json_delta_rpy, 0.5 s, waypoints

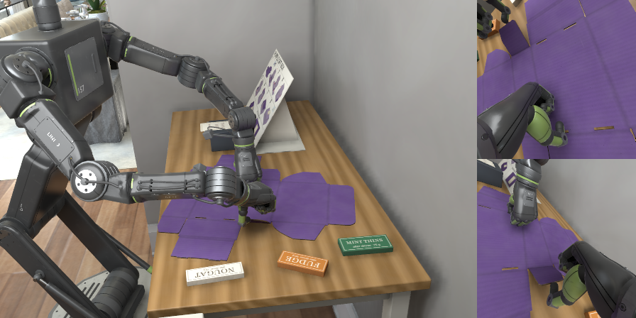R 600 -188 49, 0 23 -97, 57 80 18, 12, tips 13 16 107, 20 42 63, 6 44 74, -10 40 66, -22 39 60. L 518 37 -2, -14 43 -89, -31 83 46, 8, tips 16 -18 107, 21 -42 63, 7 -40 70, -10 -40 66, -22 -39 60. Base. Camera 784 -1137 701, -20 87 -45, 98 19 -6

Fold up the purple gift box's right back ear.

{"right": {"position": {"x": -0.1, "y": 63.1, "z": 7.8}, "rotation": {"roll": 1.4, "pitch": 0.2, "yaw": 0.1}, "grip": 0.09, "thumb": {"thumb_x": 3.0, "thumb_y": 2.1, "thumb_z": -0.6}, "index": {"index_x": 0.0, "index_y": 0.0, "index_z": -0.1}, "middle": {"middle_x": 0.2, "middle_y": 0.0, "middle_z": 0.4}, "ring": {"ring_x": -0.1, "ring_y": 0.0, "ring_z": 0.2}, "little": {"little_x": 0.8, "little_y": 0.0, "little_z": 0.1}}, "left": {"position": {"x": -3.2, "y": 3.8, "z": -10.0}, "rotation": {"roll": 1.6, "pitch": 1.5, "yaw": 0.0}, "grip": 0.10, "thumb": {"thumb_x": 0.1, "thumb_y": 0.5, "thumb_z": -0.1}, "index": {"index_x": 0.0, "index_y": 0.1, "index_z": 0.8}, "middle": {"middle_x": -0.4, "middle_y": -4.4, "middle_z": 4.3}, "ring": {"ring_x": 0.1, "ring_y": 0.0, "ring_z": -0.8}, "little": {"little_x": 0.5, "little_y": 0.2, "little_z": -0.9}}, "base": {"forward": -0.3, "left": 0.3, "turn_left": 0.0}}
